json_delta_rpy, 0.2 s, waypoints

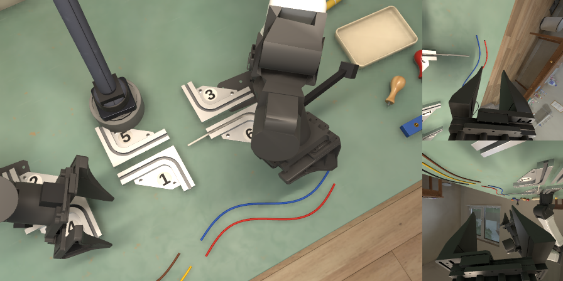R 221 -81 96, 37 79 -49, -93 32 -20, 75. L 271 283 127, 52 14 -84, 83 16 54, 40. Camera 366 43 763, -29 12 -95, 40 92 0

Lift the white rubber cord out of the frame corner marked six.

{"left": {"position": {"x": 0.1, "y": -5.6, "z": -6.2}, "rotation": {"roll": -6.9, "pitch": -2.7, "yaw": 14.1}, "grip": 0.43}}
